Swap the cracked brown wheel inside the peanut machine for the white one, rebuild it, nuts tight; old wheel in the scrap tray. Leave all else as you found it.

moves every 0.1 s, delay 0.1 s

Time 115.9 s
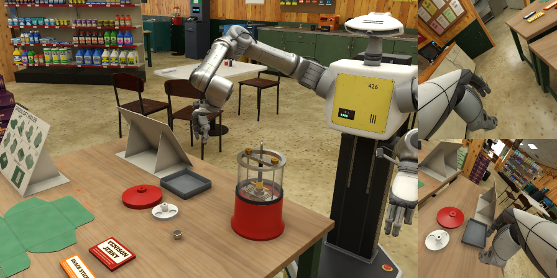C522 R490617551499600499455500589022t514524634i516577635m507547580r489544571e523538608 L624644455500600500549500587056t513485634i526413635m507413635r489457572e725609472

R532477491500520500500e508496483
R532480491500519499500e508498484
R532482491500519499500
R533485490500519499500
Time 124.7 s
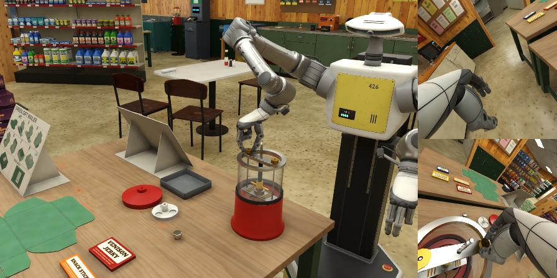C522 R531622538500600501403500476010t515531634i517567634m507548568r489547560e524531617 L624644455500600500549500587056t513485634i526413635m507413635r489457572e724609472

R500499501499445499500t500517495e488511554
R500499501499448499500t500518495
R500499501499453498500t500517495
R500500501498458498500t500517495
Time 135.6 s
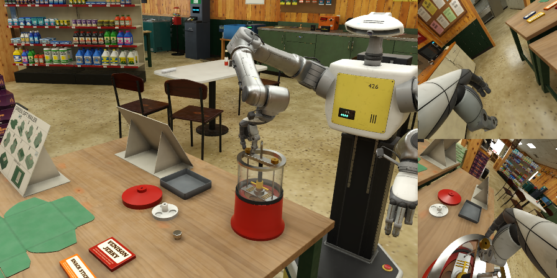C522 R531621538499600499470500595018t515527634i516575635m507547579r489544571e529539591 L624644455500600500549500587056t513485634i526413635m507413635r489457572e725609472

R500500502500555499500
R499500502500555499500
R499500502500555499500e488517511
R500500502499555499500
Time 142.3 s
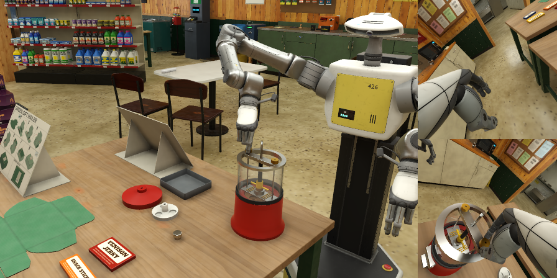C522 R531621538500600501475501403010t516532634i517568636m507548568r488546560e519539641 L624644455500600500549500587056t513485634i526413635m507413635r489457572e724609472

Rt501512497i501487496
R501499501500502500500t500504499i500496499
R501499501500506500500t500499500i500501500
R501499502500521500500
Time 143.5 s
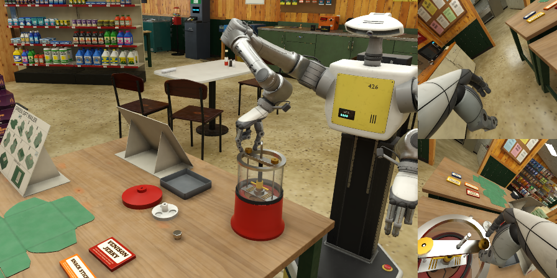C522 R531621538501600499400501500020t515526634i517576635m507548574r489545566e526531608 L624644455500600500549500587056t513485634i526413635m507413635r489457572e724609472

R501499501502555501500m499499505
R501499501501555500500m500500502r500499502
R501500501501555500500m500500502e505517471
R501500502500555500500m500500501r500500501
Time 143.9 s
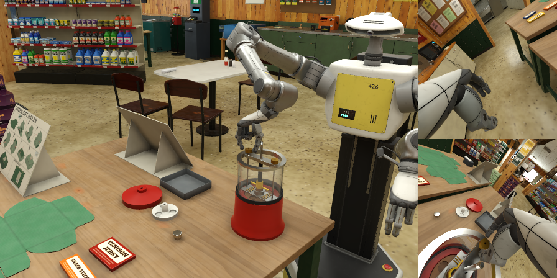C522 R531621538500600499429501570019t515526634i517576635m507547579r489544571e529537594 L624644455500600500549500587056t513485634i526413635m507413635r489457572e724609472

R501500501500555500500
R500500502500555500500
R500500502500555499500
R500500502500555499500
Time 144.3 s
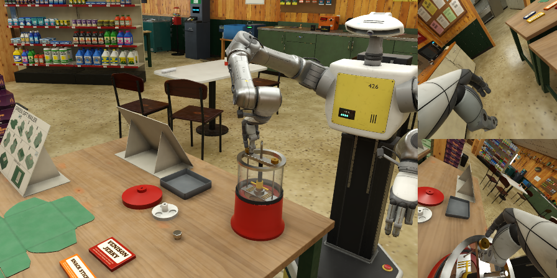C522 R531621538499600500499500600019t515526634i517576635m507547580r489544571e527545591 L624644455500600500549500587056t513485634i526413635m507413635r489457572e725609472

R500500502499555499500
R501500501499555500500
R500500502499555499500
R500499501499556499500
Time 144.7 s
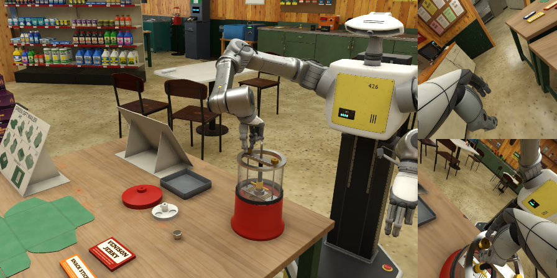C522 R531621538499600500569501572019t515526634i517576635m507547580r489544571e521551599 L624644455500600500549500587056t513485634i526413635m507413635r489457572e725609472

R500499501499556499500e486503539
R501499501499555499500
R501499501498555499500
R500498501498555500500e494492550
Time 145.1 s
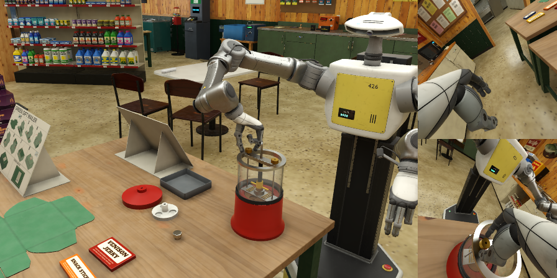C522 R531621538499600502600501502019t515526634i517576635m507547580r489544571e516550617 L624644455500600500549500587056t513485634i526413635m507413635r489457572e725609472

R500498501498556500500
R501498501498556500500
R501498501498555500500
R501498501498541499500
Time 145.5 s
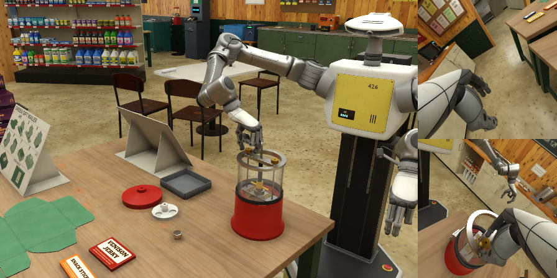C522 R531622538499600502572502431019t515526634i517576635m507547580r489544571e517544635 L624644455500600500549500587056t513485634i526413635m507413635r489457572e725609472

R501497500497521499500
R501499500
hold
hold
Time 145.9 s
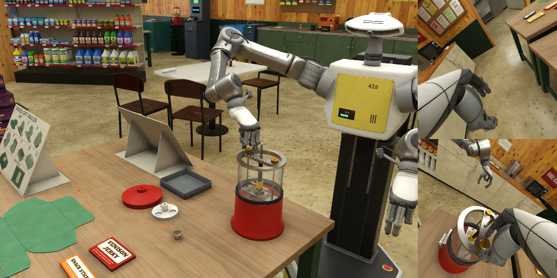C522 R531621538500600500550500414019t515526634i517576635m507547580r489544571e518542639 L624644455500600500549500587056t513485634i526413635m507413635r489457572e724609472

hold
Rt500501500
Rt501504500i500496500
Ri500493500
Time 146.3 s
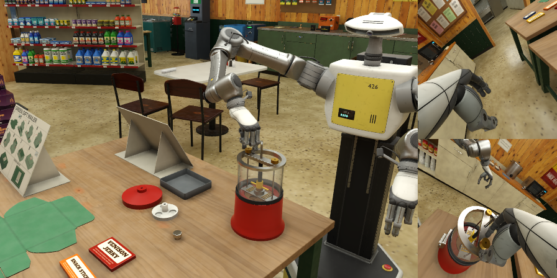C522 R531621538500600500550500414018t515527634i517576635m507547580r489544571e518542639 L624644455500600500549500587056t513485634i526413635m507413635r489457572e724609472

Rt501504500i500491500
Rt500503500i499496500
Rt500503500i499501500
Ri500497499
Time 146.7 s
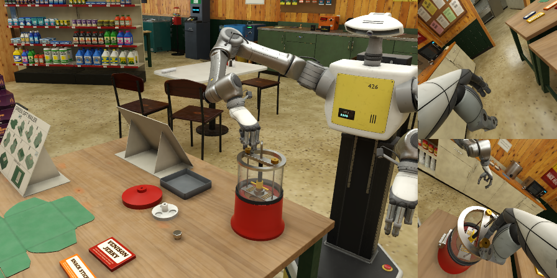C522 R531621538500600500551500414011t515531634i516570635m507547580r489544571e518542639 L624644455500600500549500587056t513485634i526413635m507413635r489457572e724609472

Rt501508498i502490497m500500498r500500498
Rt501514495i503484495m500500496r500500497
Rt501516495i502483495r500500497
R501499501500495500500t501516495m500500497r500500497
R501499501501476500500t501515496m500500497r500500497
R500499501501457501500t501515495m500500497r500500497e494516469
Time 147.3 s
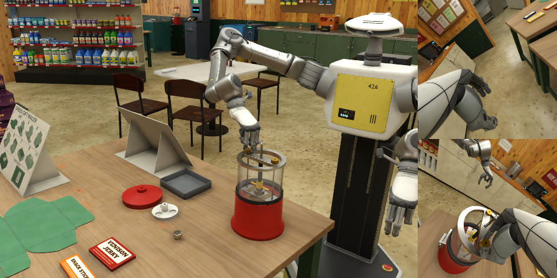C522 R531621538500600500552500415009t516532634i516568635m507547576r489544568e517543639 L624644455500600500549500587056t513485634i526413635m507413635r489457572e724609472

R500499501500447500500t501515496m500500497r500500497
R500499501500445500500t501515496m500500497r500501497
R501499501501444500500t501515496m500500497r500501497
R501499501501445501500t501514496i503484495m500500497r500501497e508506443
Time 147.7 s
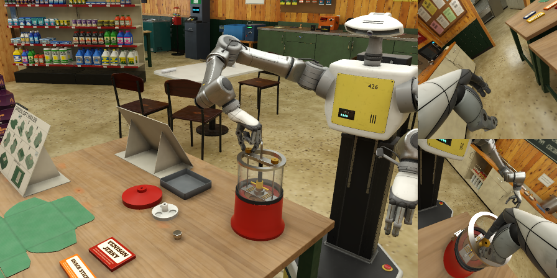C522 R531621538500600499597500476009t516533634i516568635m507547572r489544563e516551620 L624644455500600500549500587056t513485634i526413635m507413635r489457572e724609472

R501499501501445501500t501515496m500500497
R501499501501445501500t501515496m500501498r500501498
R500499501502444501500t501515496m500501498
R500499501502445502500t501516495r499501499
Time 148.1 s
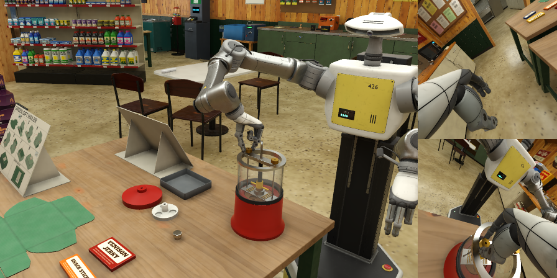C522 R531621538501600498586500552010t516532634i517568635m507548569r489546561e520551602 L624644455500600500549500587056t513485634i526413635m507413635r489457572e724609472

R501499501501445502500t501515495e517492466
R501498501501445502500t501515495e518484473
R500498501501445501500t501515495e520475478
R500498501501444501500t502515496
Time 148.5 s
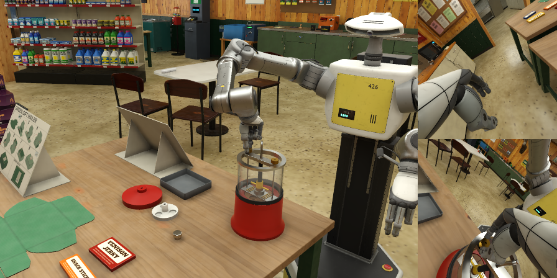C522 R531621538501600499524501597010t516532634i517568635m507548568r488546560e527545592 L624644455500600500549500587056t513485634i526413635m507413635r489457572e725609472

R500498501500444502500t502515496
R500498501500444502500t502515496e508480503
R500498502500444501500t502515496
R500498501500445501500t502515496
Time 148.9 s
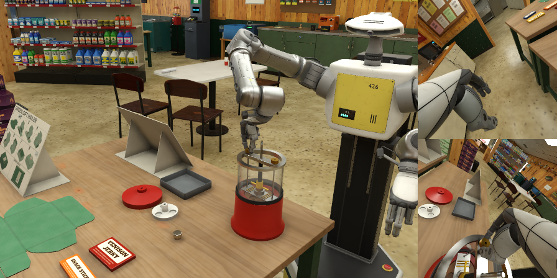C522 R531621538501600500448500586010t516532634i517568635m507548568r488546560e530536593 L624644455500600500549500587056t513485634i526413635m507413635r489457572e725609472

R500498501500445501500t502515496
R500498501499444500500
R500499502499444500500
R500499502499444500500
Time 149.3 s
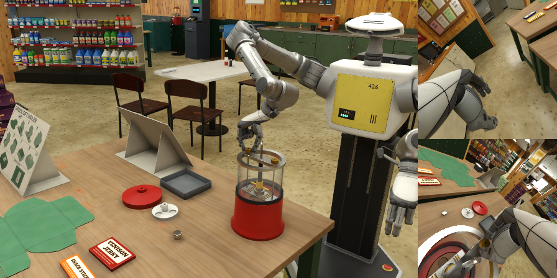C522 R531621538501600501403501524010t516532634i517568635m507548568r488546560e527532605 L624644455500600500549500587056t513485634i526413635m507413635r489457572e725609472

R501498501499444500500
R501499501499444500500
R501499502499444500500e488509555
R501499502499446499500
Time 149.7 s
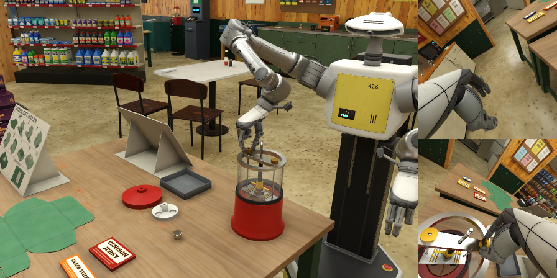C522 R531621538500600502410501457010t516532634i517568635m507548568r488546560e523533620 L624644455500600500549500587056t513485634i526413635m507413635r489457572e725609472

R501499502499449499500
R501499502498453498500
R500499502498466499500
R500498502498483499500
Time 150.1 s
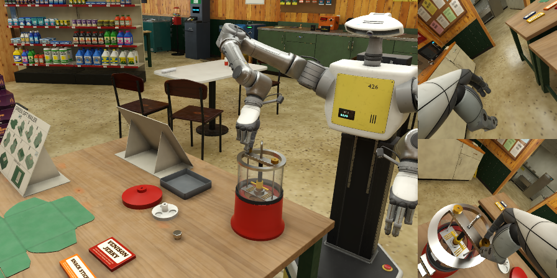C522 R531621538499600502467502406009t516533634i517568635m507548568r488546560e519540640 L624644455500600500549500587056t513485634i526413635m507413635r489457572e725609472

Re499501503
hold
R500499501
Ri501485495
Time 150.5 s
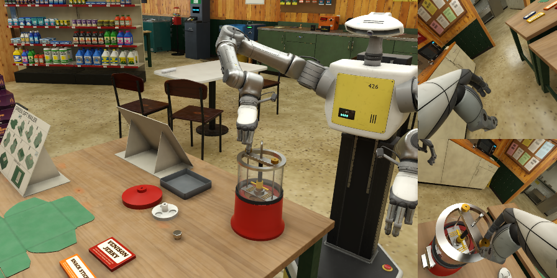C522 R531621538500600501475501403010t516532634i517568635m507548568r488546560e519540641 L624644455500600500549500587056t513485634i526413635m507413635r489457572e724609472

R500499501499502500500t501507498i500493498
R500499501499504500500t500499500i501500500
R501499502500514500500i501501500
R501499502501530499500
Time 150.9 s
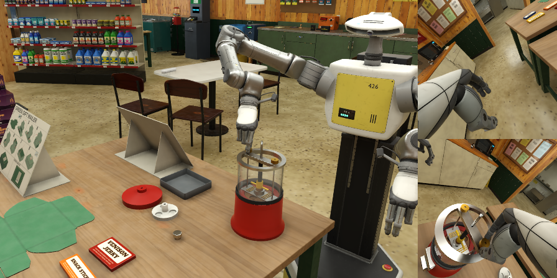C522 R531621538500600500471500404012t515531634i517569635m507548568r488546560e519539640 L624644455500600500549500587056t513485634i526413635m507413635r489457572e724609472

R500499501500543500500t500499500i500501500
R501499500500550501500t500498500e509483454
R501498500500554502500t499496500i500503500
R501498500501555501500
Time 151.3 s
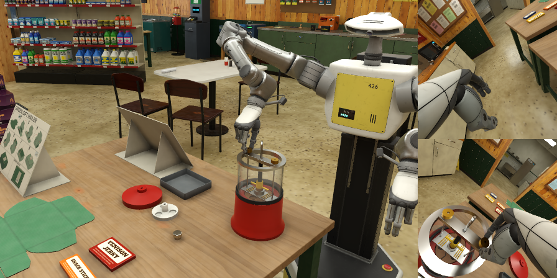C522 R531621538502600500421501438014t515530634i517571636m507548568r488546560e522533625 L624644455500600500549500587056t513485634i526413635m507413635r489457572e724609472

R501499500501555501500m500500502r500499502e514495441
R501499501501556501500i499502500m500499506r500499505
R501499501501555501500t500499500m500498508r501498508
R501499502501555501500m500499508r501498507
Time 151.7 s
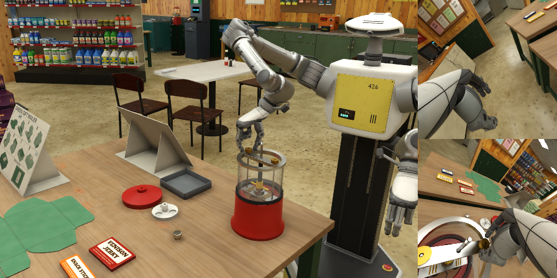C522 R531621538501600499401501512018t515527634i517574636m507547571r489545563e527532605 L624644455500600500549500587056t513485634i526413635m507413635r489457572e724609472

R500500502501555501500m500500503r500499505e510512461
R500500502501555500500m500500502r500500503
R501500501501555500500m500500502r500500502
R501500502501556499500r500500502e505512479
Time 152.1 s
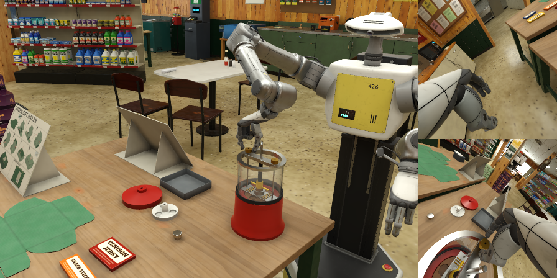C522 R531621538500600499437500578018t515526634i517575636m507547577r489544570e529538593 L624644455500600500549500587056t513485634i526413635m507413635r489457572e724609472

R500500502500556499500m500500502
R500499501499555500500m500501502
R500500502500555500500e491520501
R500500502500555499500
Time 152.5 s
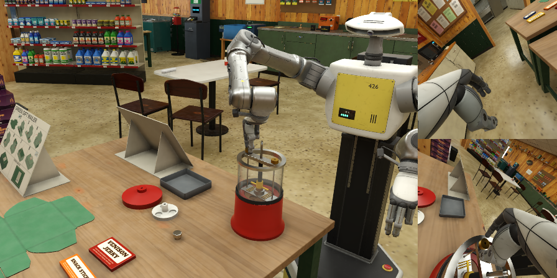C522 R531621538499600500511500599018t515526634i517575636m507547579r489544571e528543591 L624644455500600500549500587056t513485634i526413635m507413635r489457572e725609472

R500500501499555499500
R500500501499555500500
R500500502499556500500
R500499502499556499500
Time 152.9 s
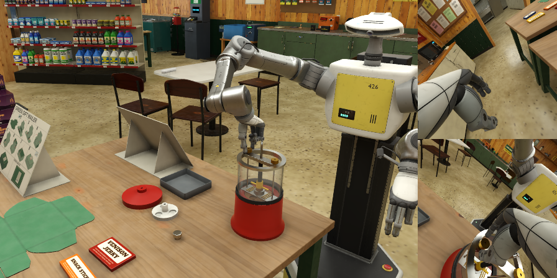C522 R531621538499600501577501564019t515526634i517575636m507547580r489544571e522547600 L624644455500600500549500587056t513485634i526413635m507413635r489457572e725609472

R500499502498556499500
R500499501498556499500
R500499501498556499500e492494549
R500499501498555499500
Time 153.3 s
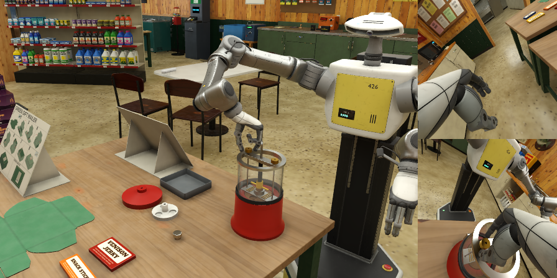C522 R531621538499600501600501491019t515526634i517575636m507547580r489544571e517546619 L624644455500600500549500587056t513485634i526413635m507413635r489457572e725609472

R501498501498555500500
R501498501498556500500
R501498501498549499500
R501498501498530499500
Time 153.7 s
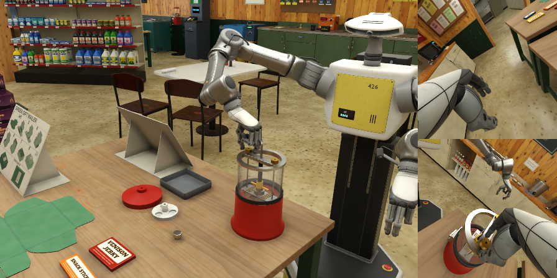C522 R531621538499600502565502424019t515526634i517575636m507547580r489544571e518540636 L624644455500600500549500587056t513485634i526413635m507413635r489457572e725609472

hold
hold
R500499500
hold
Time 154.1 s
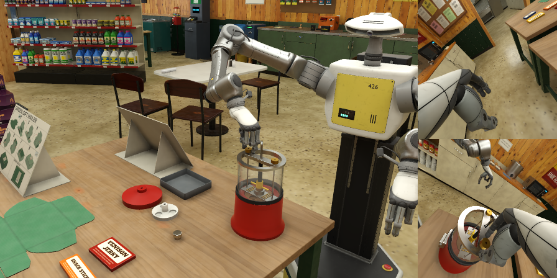C522 R531621538500600501551500414019t515526634i517575636m507547580r489544571e519539638 L624644455500600500549500587056t513485634i526413635m507413635r489457572e724609472

Ri500499500
Rt501503500i500495500
Rt501504500
Ri500494500
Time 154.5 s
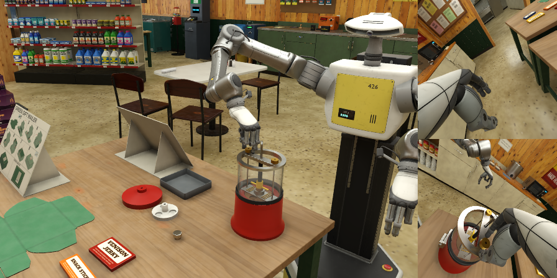C522 R531621538500600500551500414016t515528634i517573636m507547580r489544571e519539638 L624644455500600500549500587056t513485634i526413635m507413635r489457572e724609472

Rt501503501i500495500
Rt501503501i500499500
Rt501504500
Ri501493498
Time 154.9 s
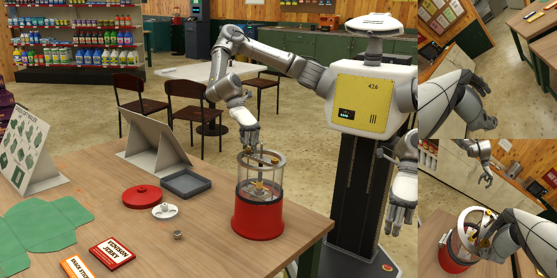C522 R531621538500600500551500414011t515531635i517571636m507547580r489544571e519539638 L624644455500600500549500587056t513485634i526413635m507413635r489457572e724609472

Rt501510497i502486496m500500497r500500497
Rt501515495i503480494
Rt501516495i503480494m500500496r500500497
R501499502500485500500t501517495m500500497r500500497e497506490
R500499502500463501500t501517495m500500497r500500497
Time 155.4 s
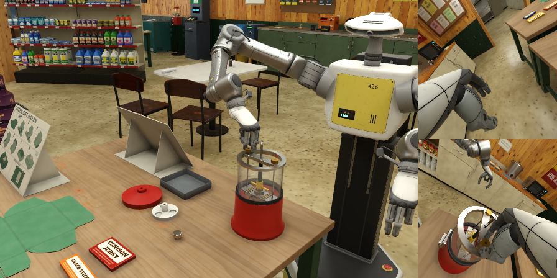C522 R531621538500600500552500415010t516532634i517568636m507548576r489544568e518540637 L624644455500600500549500587056t513485634i526413635m507413635r489457572e724609472

R500500501500449500500t501516495m500500497r500500497
R500500501500445500500t501515495m500500497r500501497
R500499501500445500500t501515495i502482494m500500497r500501497
R501499501501444500500t501514496m500500497r500501497e506510444
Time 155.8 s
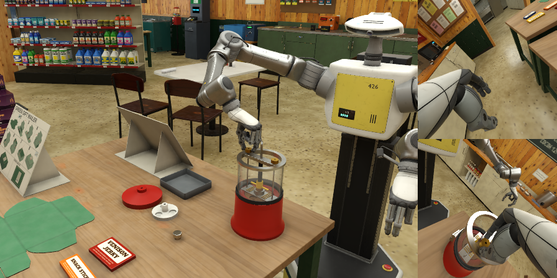C522 R531621538500600499595500468009t516533634i517568636m507548573r489544564e516547622 L624644455500600500549500587056t513485634i526413635m507413635r489457572e724609472

R500499501501444500500t501515496i503481494m500500497r500501497
R500499500501445501500t501516495m500500497
R501499501501445501500t501517495m500501497r500501498
R501499501501444502500t501516495r500501499e518496455
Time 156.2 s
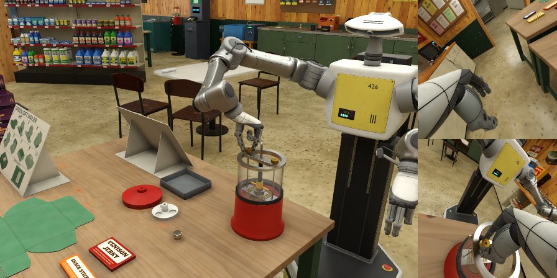C522 R531621538501600498589500545010t516532634i517568636m507548569r489546561e520549603 L624644455500600500549500587056t513485634i526413635m507413635r489457572e724609472

R501499500501444502500t501516495
R501499501501444502500t501516495i502483494
R500499501501445501500t501516495
R500499500501445501500t501517495e515484484
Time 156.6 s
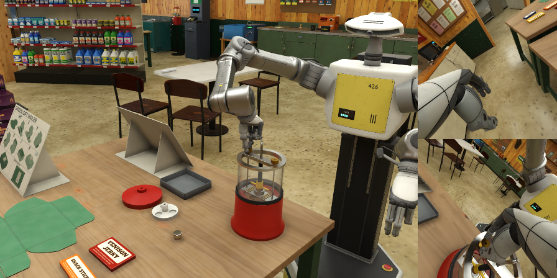C522 R531621538501600499531501595011t515531634i517567636m507549568r489546560e526545592 L624644455500600500549500587056t513485634i526413635m507413635r489457572e724609472

R501499500501444501500t502518495
R501498501500444502500t502518495
R501499501500444501500t502518495
R501499501500445501500t502517495
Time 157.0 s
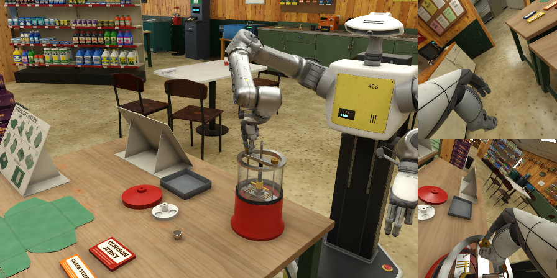C522 R531621538501600500455500589010t515531634i517567635m507549567r489546560e529538593 L624644455500600500549500587056t513485634i526413635m507413635r489457572e725609472

R501499501500444501500t502517495e499482520
R500499501499444501500t502518495
R501499501499444500500t502518495
R501499501500445500500t502518495
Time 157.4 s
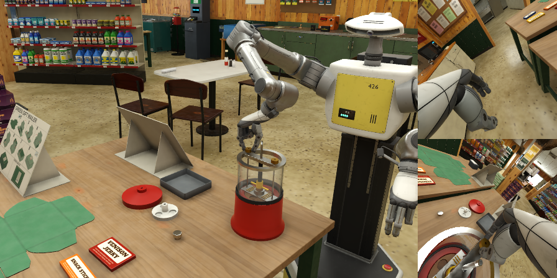C522 R531621538500600501405500532010t515531634i517567635m507549567r489546560e528531603 L624644455500600500549500587056t513485634i526413635m507413635r489457572e725609472

R500499501500444500500t502517495e488496546
R501499501499444500500t502517495i503482494
R501499502499445499500t502517495
R501499502499445499500t502517495e487512556
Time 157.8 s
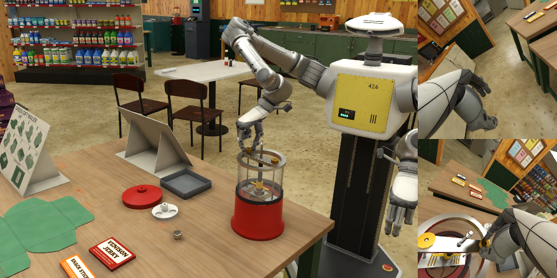C522 R531621538500600502411500455010t515532634i517567636m507549567r489546560e523532623 L624644455500600500549500587056t513485634i526413635m507413635r489457572e725609472

R501499502499447499500t502517495
R502499502498451499500t502517495
R501499502498460499500t502517495
R500499502498476499500t501517495
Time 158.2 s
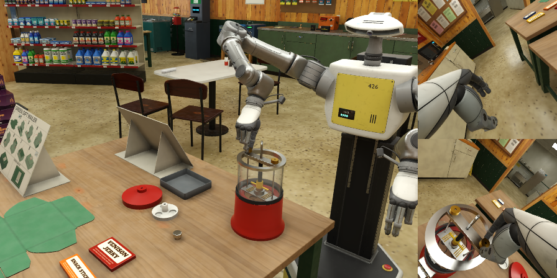C522 R531621538499600502462501408010t516532634i517568636m507549567r489546560e519538639 L624644455500600500549500587056t513485634i526413635m507413635r489457572e725609472

Rt501517495
Rt502517495
Rt501517495
R500498502t502517495
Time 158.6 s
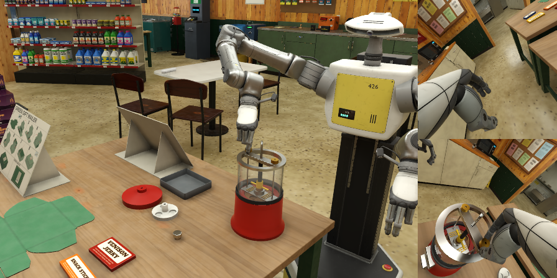C522 R531621538499600501475500403010t516532634i517568636m507549567r489546560e519539641 L624644455500600500549500587056t513485634i526413635m507413635r489457572e725609472

R500494502t502517495
R501488501500502500500t501517495e503493499
R501481501499506500500t501517495
R502475501499509500500t501517495
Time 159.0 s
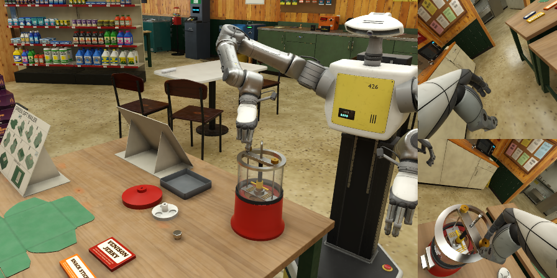C522 R531618538500600500473500404010t515532634i517567636m507549567r489546560e520537642 L623644455500600500549500587056t513485634i526413635m507413635r489457572e724609472

R501471501500510500500t502517495
R501470501501510500500t502517495
R501473500500509500500t502517495
R498479498500507500500t502517495
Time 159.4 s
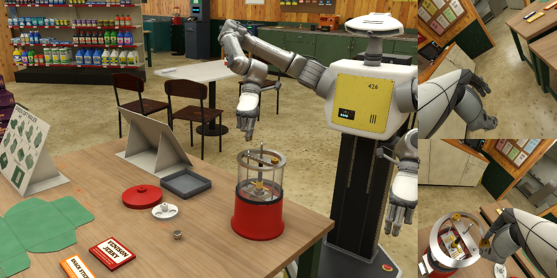C522 R531607538500600500460500409010t515532634i517567636m507549567r489546560e522532643 L624644455500600500549500587056t513485634i526413635m507413635r489457572e724609472

R489488492500505500500t502517495
R479495484t502517495e499498482
R469499475500502500500t501517495
R463500469500503501500t501517495
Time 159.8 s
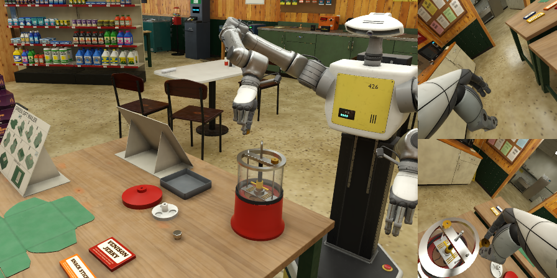C522 R525603533500600500454500411010t516532634i517567636m507549567r489546560e522531638 L624644455500600500549500587056t513485634i526413635m507413635r489457572e724609472

R460500467500503501500t501517495
R459499466499503501500t501517495
R458499467499503501500t501517495
R459503467499503501500t501517495e498516463
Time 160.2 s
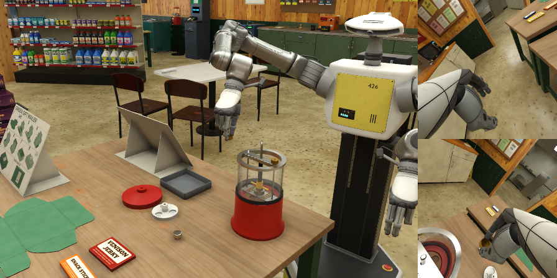C522 R508603519500600501450501413010t516532634i517567636m507549567r489546560e520536625 L624644455500600500549500587056t513485634i526413635m507413635r489457572e724609472

R460512468499503501500t501517495e498520462
R465523472499503501500t501517495e498523464
R475536481499503501500t501517495
R485546489499503501500t501517495
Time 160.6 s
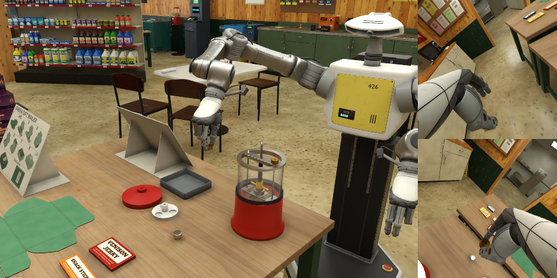C522 R493609507501600501447502415010t516532634i517567636m507549567r489546560e519545612 L624644455500600500549500587056t513485634i526413635m507413635r489457572e725609472

R491552494498503501500t501517495
R494554496499503501500t501517495
R496555497499503501500t501517495
R496555497499503501500t501517495
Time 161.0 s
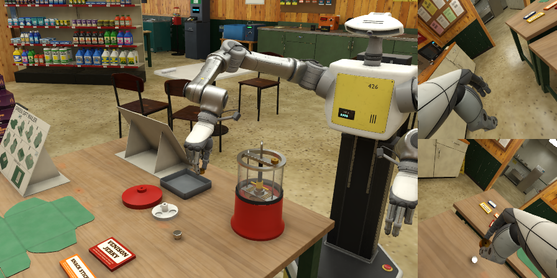C522 R489631504501600501443501418010t516532634i517567636m507549567r489546560e518555605 L624644455500600500549500587056t513485634i526413635m507413635r489457572e725609472

R496555498499503501500t501517495e501528481
R497554498499503501500t501517495
R496553497499503501500t501517495
R496554498500503501500t501517495
